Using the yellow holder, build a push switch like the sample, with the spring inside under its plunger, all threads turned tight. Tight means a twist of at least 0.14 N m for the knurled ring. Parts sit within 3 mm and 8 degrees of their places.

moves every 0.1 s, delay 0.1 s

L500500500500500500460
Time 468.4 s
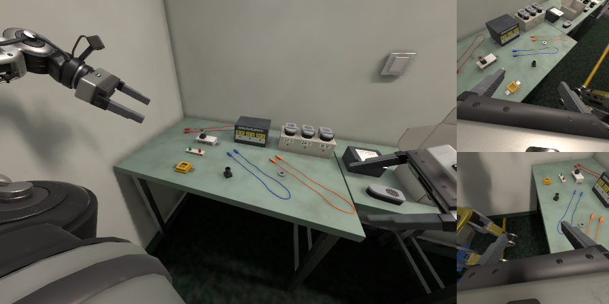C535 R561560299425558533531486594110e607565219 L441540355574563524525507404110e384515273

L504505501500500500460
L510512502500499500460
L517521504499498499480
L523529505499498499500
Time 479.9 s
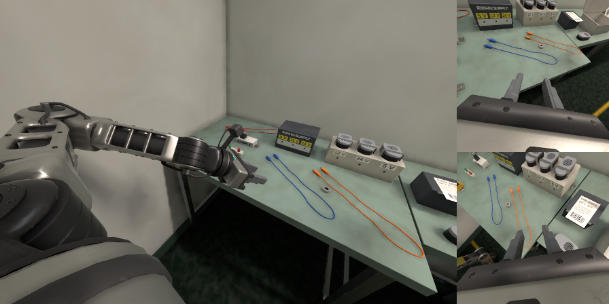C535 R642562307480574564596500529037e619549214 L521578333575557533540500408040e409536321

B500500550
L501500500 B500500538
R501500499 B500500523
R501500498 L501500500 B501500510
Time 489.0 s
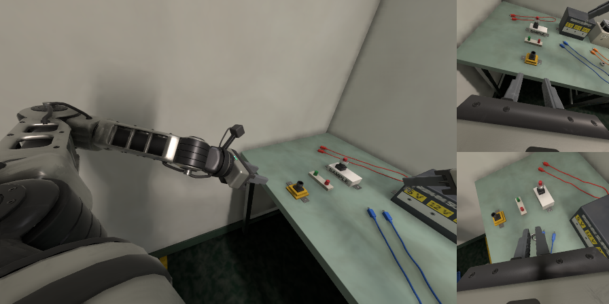C535 R616574318491574566599500514012e616560217 L525580330576557531537500407040e413538323

R500501502 L500501501
hold
hold
hold
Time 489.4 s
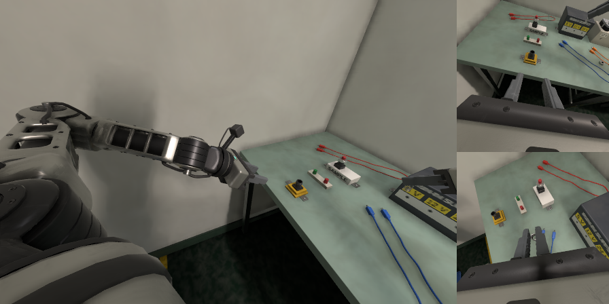C535 R616574320490574566599500514012e615560216 L525580331576557531538500407040e412538322

hold
R492504506
R482508512500499500500
R471513519500498500500
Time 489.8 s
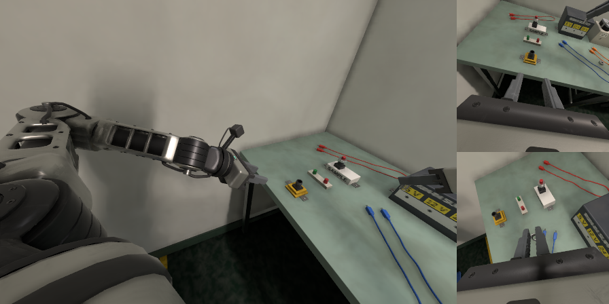C535 R613575321490574566599500514012e615560217 L525580331576557531538500407040e412538322

R465516524500497500500
R461518527500497500500
R459519528500498500500
R458519529501498500500
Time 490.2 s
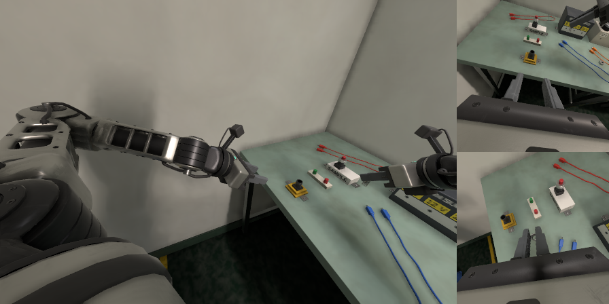C535 R598582332488575565598500518012e611563226 L525580331576557531538500407040e412538322

R458519528501497500500
R458519528500497500500
R459518528500497500500
R462517526
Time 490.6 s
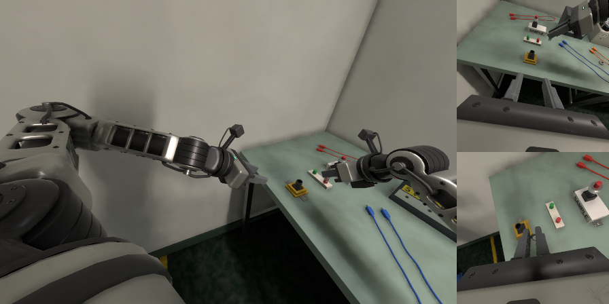C535 R579591344485575565597500523012e602566238 L525580331576557531538500407040e412538322

R467516522500498500500
R478515514
R490514507
R497509502
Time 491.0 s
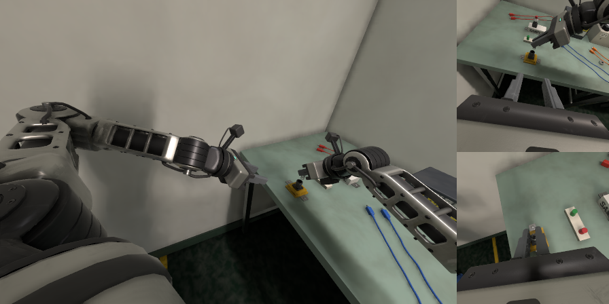C535 R568598352483575564597500525012e593568247 L525580331576557531538500407040e412538322

R499503500
hold
hold
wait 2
R500503500
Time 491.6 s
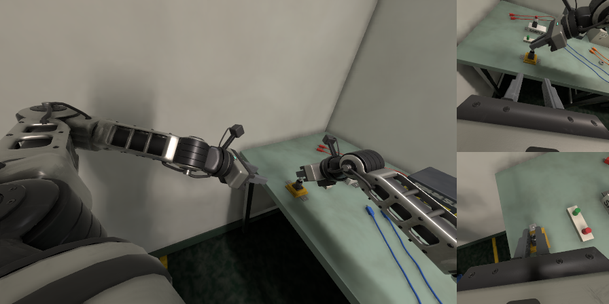C535 R567599353483575565597500525012e592569248 L525580331576557531538500407040e412538322

R500506500501500500500
R500507500
R500507500
R500507500
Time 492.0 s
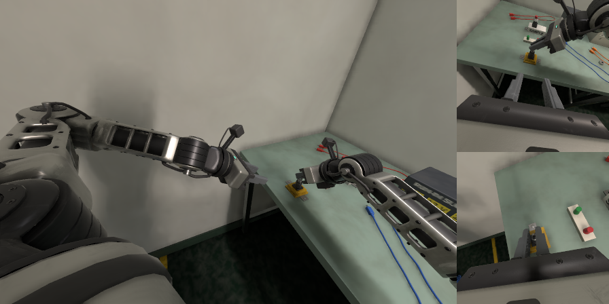C535 R567601353483574565597500525012e592570247 L525580331576557531538500407040e412538322

R499507500
hold
R500502500
hold
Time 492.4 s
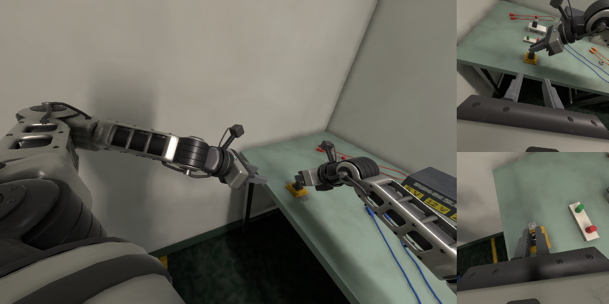C535 R567604353483574565597500525012e591571247 L525580331576557531538500407040e412538322

hold
R500500500500500500518
hold
hold
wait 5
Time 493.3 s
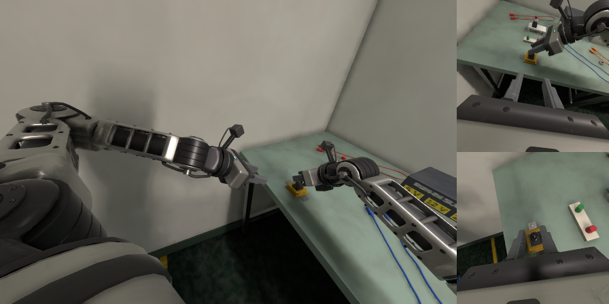C535 R567604353483574565597500525030e591571247 L525580331576557531538500407040e412538322

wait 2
R504493500501500500500
R511487500503501500508
R524488499506504501500
R535494499509506502500
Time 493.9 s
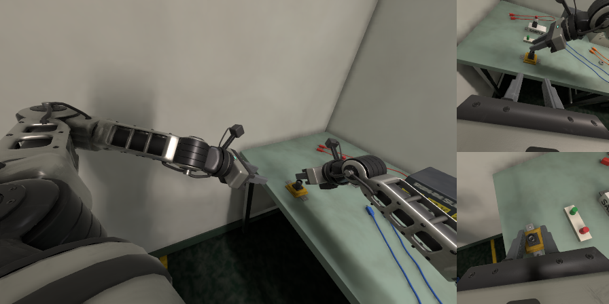C535 R570600353484572568597499524038e592570246 L525580331576557531538500407040e412538322

R544498499511507503500
R546500500512507502500
R541506499511506501500
R534510499509505501500
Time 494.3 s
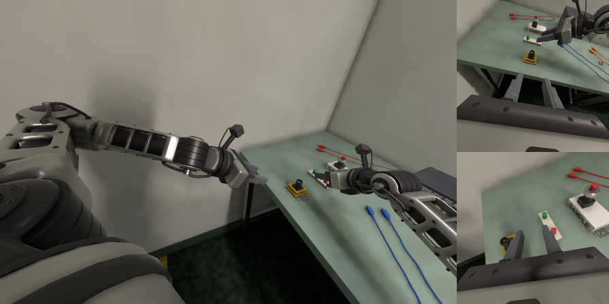C535 R589600353489559580599500514038e598573238 L525580331576557531538500407040e412538322

R525510500507504501500
R516508500505503501500
R508505500502502500500
hold
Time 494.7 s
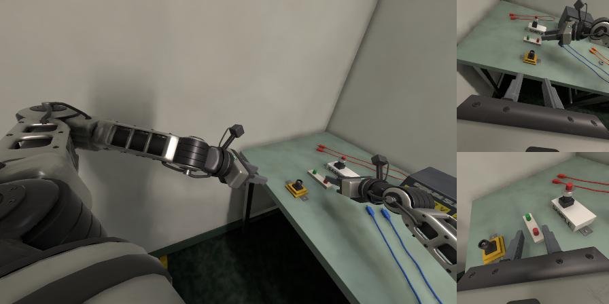C535 R598604352493552585600500508038e599577233 L525580331576557531538500407040e412538322

hold
hold
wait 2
R499499501
hold
